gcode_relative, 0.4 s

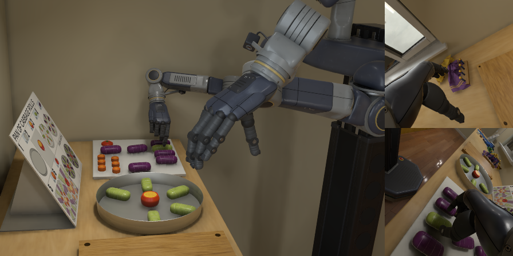R 330 -514 63, 1 1 -100, 17 99 1, 23, tips 16 21 124, 15 73 125, 7 44 74, -10 40 66, -21 39 60. L 580 378 387, 0 0 -100, -100 0 0, 96, tips 15 12 123, 21 -106 124, 4 -106 125, -13 -107 122, -28 -104 102. Base. Camera 945 1009 675, -41 -85 -32, -91 42 5

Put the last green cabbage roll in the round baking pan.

T1 G91 G1 X-0.9 Y-6.1 Z-0.8 A0.0 B0.0 C-0.8 S23.0
